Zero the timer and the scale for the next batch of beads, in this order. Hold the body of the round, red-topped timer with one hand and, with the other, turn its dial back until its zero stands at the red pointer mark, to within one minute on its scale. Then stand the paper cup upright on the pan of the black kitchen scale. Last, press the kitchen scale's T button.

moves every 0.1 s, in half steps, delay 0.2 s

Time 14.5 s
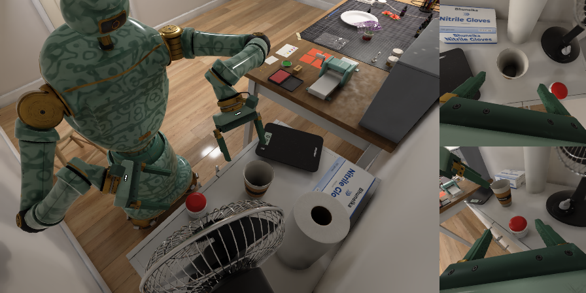C552 R464647327588547508508501400091e363671320 L517640355530579447413500450110e531613447

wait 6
L502504496
L505514491
L512530483
L517542477
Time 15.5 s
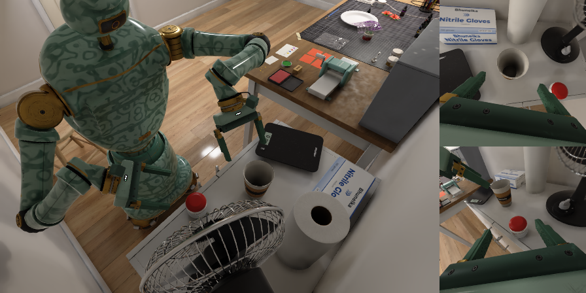C552 R464647327588547508508501400091e363671320 L518642353531579447413500450110e531614447

L520550470
L520554467500500500500
L520552467
L518546471500500500500
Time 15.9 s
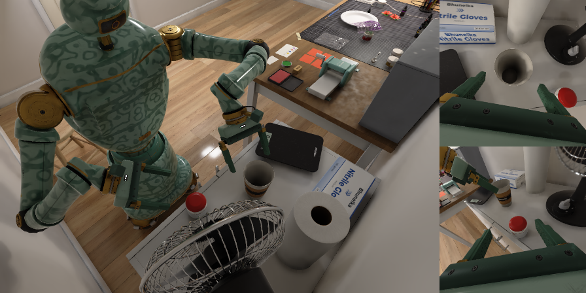C552 R464647327588547507508501400091e363671320 L522652347530579447413500450110e530621443

L514538476
L513530480
L507522487
L504514492
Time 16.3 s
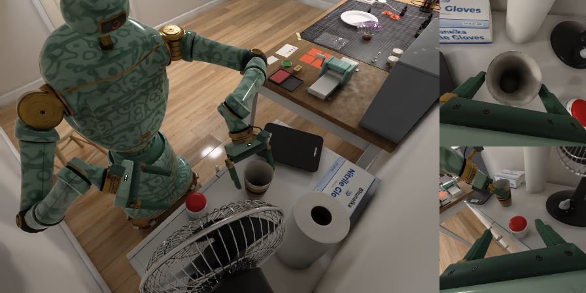C552 R464647327588547507508501400091e363671320 L526660342530580448413500450110e529626439

hold
hold
L498498501500500500468
hold
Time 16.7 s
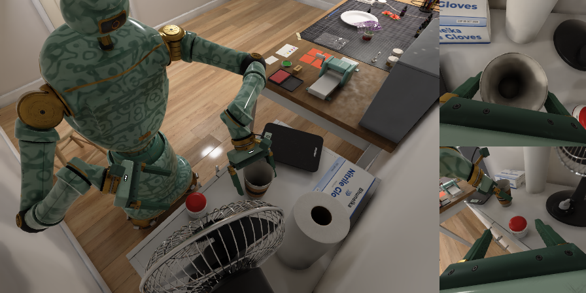C552 R464647327588547507508501400091e363671320 L527663340530580447413500450110e528627439

hold
hold
hold
hold
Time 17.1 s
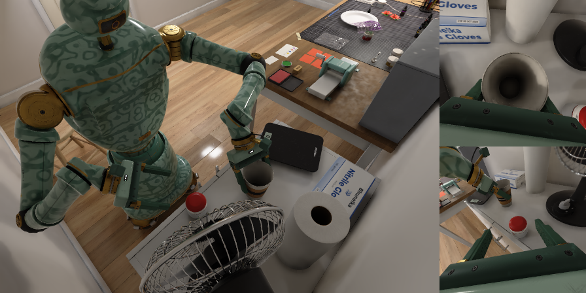C552 R464647327588547508508501400091e363671320 L526663340530580448413500450080e528627439

L502488503500498500500
L506476508500496500500
L517462519500492500497
L530452532500488500496
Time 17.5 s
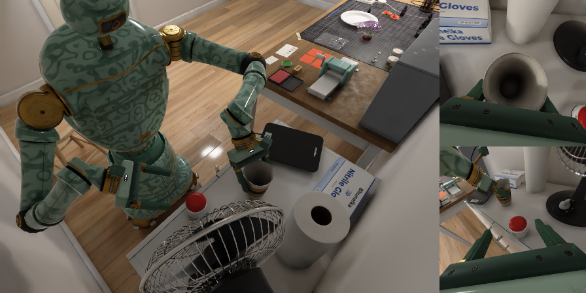C552 R464647327588547508508501400091e363671320 L528660341531580448414500448079e529626439

L544448547500484500509
L555452558500482500497
L561462566500482500496
L568474572500482500509
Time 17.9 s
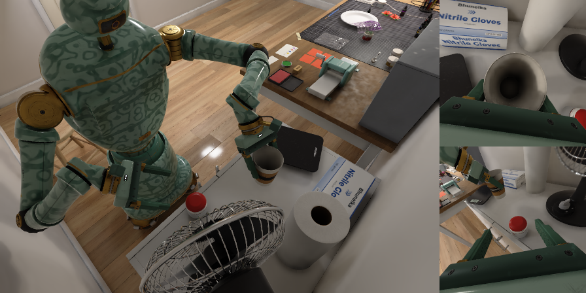C552 R464647327588547508508501400091e363671320 L538649352537579452421500439077e531620447

L570484575502482499497
L570492575502482499500
L567502574500480500500
L566512573500482500496
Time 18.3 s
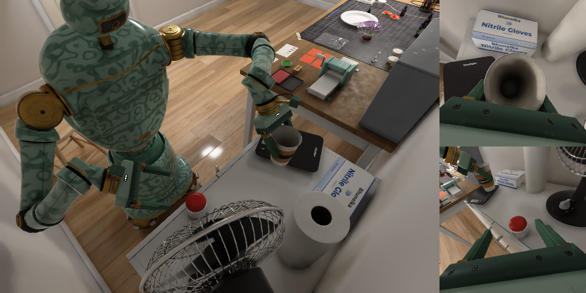C552 R464647327588547508508501400091e363671320 L553647368543579457430500428075e533618460

L558520562500484500509
L545524549500486500497
L528524534502490499500
L516518521502494499500
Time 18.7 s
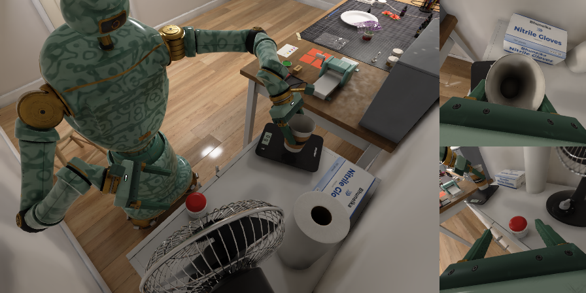C552 R464647327588547508508501400091e363671320 L565652380548580463439500421074e533620471

L507510510500496500496
L502502503500498500509
L498498501500500500497
L497498500500500500509
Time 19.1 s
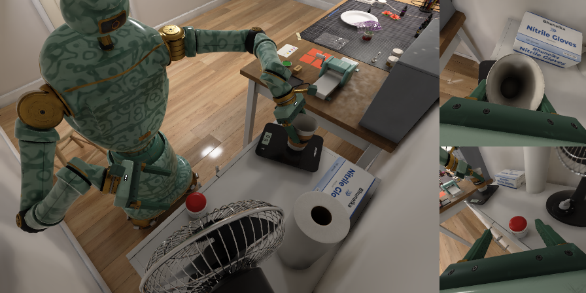C552 R464647327588547508508501400091e363671320 L567654381549580464441500420073e533621473

hold
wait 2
L498500501
L498504501
L498510501
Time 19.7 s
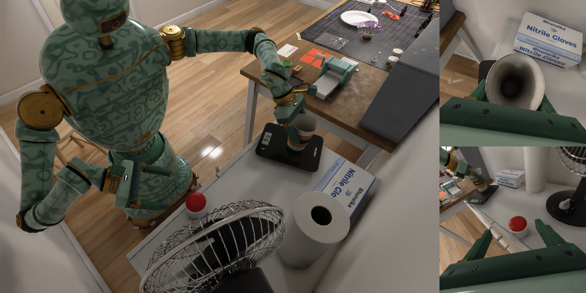C552 R464647327588547508508501400091e363671320 L567654381549580464441500420073e533621473

L500514500
L501516502
L498514501
L498510501
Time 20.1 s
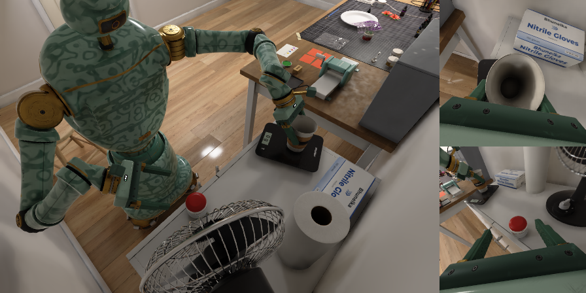C552 R464647327588547508508501400091e363671320 L567657381549580464441500420073e533623473

L498506501
hold
L501502502500500500537
hold
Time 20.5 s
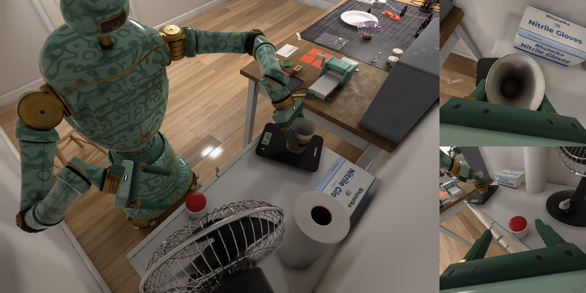C552 R464647327588547507508501400091e363671320 L566658381549579464441500420073e532623473

hold
hold
hold
hold
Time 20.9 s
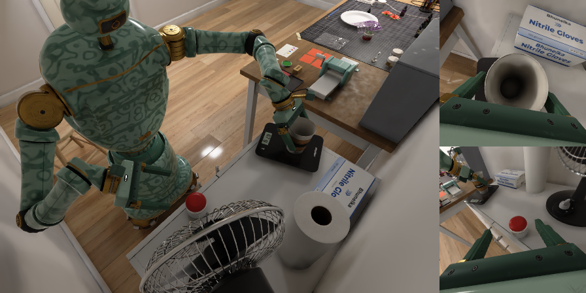C552 R464647327588547508508501400091e363671320 L567659381549579464441500420110e532624473

L492498506
L483498511
L472496519
L461494528
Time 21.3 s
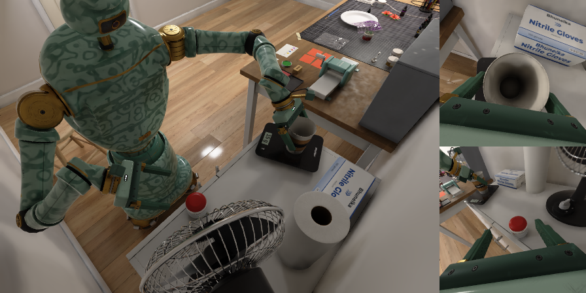C552 R464647327588547508508501400091e363671320 L565658383549579464441500420110e532623474

L449494532
L441496528501502502500
L437502513502508503500
L436508496502510503460
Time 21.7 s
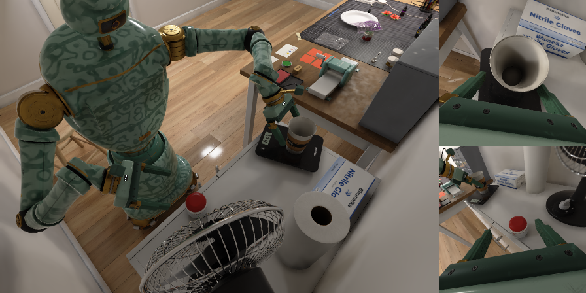C552 R464647327588547508508501400091e363671320 L555658389549579464440500420110e531623481

L439518476502512503460
L447526460502514503460
L457532460502514503465
L469532466502512503500
